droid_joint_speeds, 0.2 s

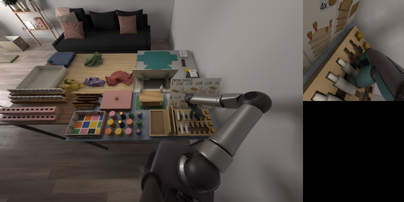R joints 23 74 44 97 90 -76 -51, 485 -26 40, -32 -2 -95, 39 -92 -11, 10, tips 16 29 124, 15 63 125, 7 45 62, -10 43 56, -22 42 51. Torso joints 796. Camera 7 180 868, 49 20 -84, 38 -92 0

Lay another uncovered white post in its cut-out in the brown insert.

[-0.01, 0.01, -0.01, -0.01, 0.00, 0.01, 0.00, 1.00, 0.000, 0.000, 0.000, 0.000, 0.000, 0.000, 0.000, 0.000, 0.000, 0.000, 0.000, 0.000, 0.000, 0.000, 0.000, 0.000]
